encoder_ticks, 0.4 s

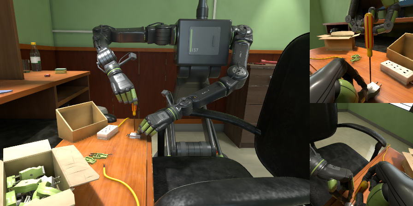R joints 73 87 -96 105 114 -34 -15, 405 -352 145, -13 32 -94, 93 36 0, 5, tips 18 31 108, 18 57 109, 7 45 63, -10 43 56, -22 42 51. L joints 48 -16 -96 48 -14 -6 112, 404 -331 27, -14 -67 -73, -80 51 -31, 0, tips 18 -37 120, 18 -49 123, 6 -45 63, -10 -43 56, -22 -42 51. Torso joints 269. Camera 1155 -299 342, -97 4 -24, 4 100 1
2879,3035,956,3242,3345,1661,1875,5,18,31,108,18,57,109,7,45,63,-10,43,56,-22,42,51,2588,1871,959,2593,1890,1977,3317,0,18,-37,120,18,-49,123,6,-45,63,-10,-43,56,-22,-42,51,269

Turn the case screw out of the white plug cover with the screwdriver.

2857,3088,947,3368,2891,1758,2478,0,17,31,105,20,50,105,7,45,63,-10,43,56,-22,42,50,2586,1871,960,2591,1888,1976,3316,0,16,-36,121,19,-46,122,6,-44,64,-11,-42,56,-21,-41,51,269
